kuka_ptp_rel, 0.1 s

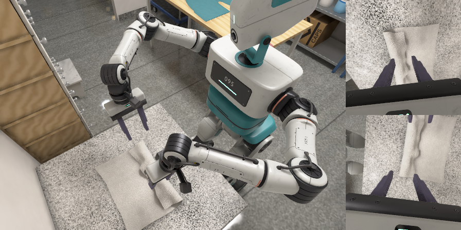R joints 119 19 -109 69 -51 85 -44, 525 -68 135, -5 21 -98, 100 -1 -5, 62. L joints 110 32 -98 84 105 -81 -39, 551 126 97, 16 -16 -97, 99 1 17, 51. Torso joints 305. Base. Camera 660 368 817, -34 -50 -80, -82 57 0

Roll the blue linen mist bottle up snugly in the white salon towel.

R: PTP_REL {A1 1.93, A2 2.80, A3 0.22, A4 3.26, A5 -0.35, A6 0.56, A7 0.69}
L: PTP_REL {A1 1.69, A2 0.90, A3 -1.99, A4 8.61, A5 -8.78, A6 3.38, A7 9.06}
L: GRIP(48.2)
